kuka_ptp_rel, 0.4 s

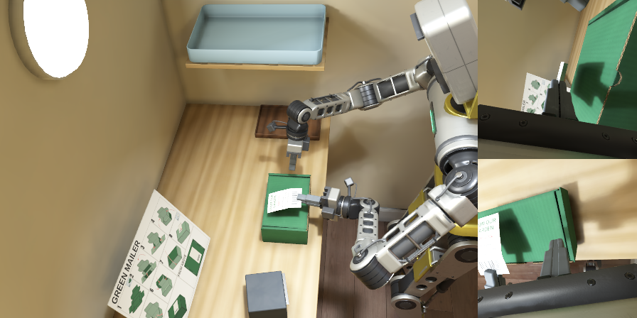R joints 43 20 -42 89 49 -95 43, 495 -91 134, 11 24 -96, 1 -97 -24, 0. L joints 53 30 -112 108 -46 -80 24, 455 49 143, 97 -22 -8, -8 0 -100, 0. Torso joints 457. Base. Camera 374 1007 1421, 18 -65 -74, -98 -15 -11

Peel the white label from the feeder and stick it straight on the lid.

R: PTP_REL {A1 0.10, A2 -0.02, A3 0.03, A4 0.04, A5 0.05, A6 -0.14, A7 0.05}
L: PTP_REL {A1 -1.30, A2 -7.80, A3 1.15, A4 -5.98, A5 0.88, A6 -0.22, A7 -1.65}
L: GRIP(0.4)
SET_torso({t1 -1.0})
